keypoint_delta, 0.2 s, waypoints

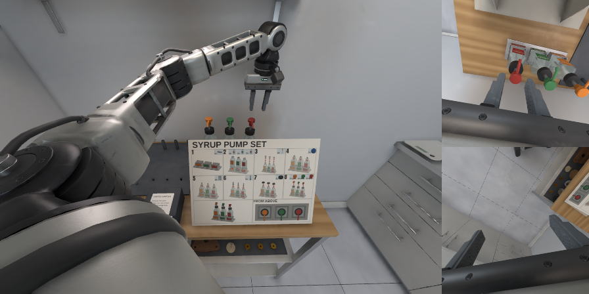R 434 110 -48, 0 100 0, -71 0 70, 110. L 135 231 511, 0 100 10, -100 0 4, 34. Base. Head 44 40. Camera 542, 0 64 77, 100 0 0

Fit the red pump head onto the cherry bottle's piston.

done
